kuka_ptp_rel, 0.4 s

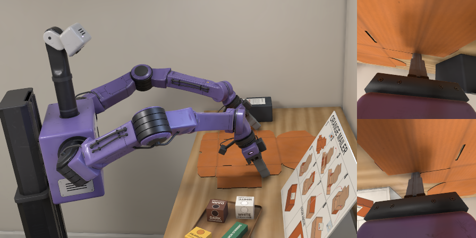R joints 126 29 44 83 -59 -67 79, 657 -231 17, 40 -12 -91, 27 96 -1, 0. L joints 110 21 53 60 -61 -43 32, 766 151 20, 62 -18 -76, 28 96 0, 0. Torso joints 566. Base. Camera 205 -1480 742, 14 92 -36, 98 -18 -10

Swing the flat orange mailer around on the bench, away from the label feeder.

R: PTP_REL {A1 -3.19, A2 3.25, A3 4.10, A4 -1.84, A5 -0.10, A6 2.14, A7 -15.44}
L: PTP_REL {A1 15.77, A2 1.34, A3 -13.33, A4 24.48, A5 -15.85, A6 1.54, A7 36.73}
SET_torso({t1 0.8})
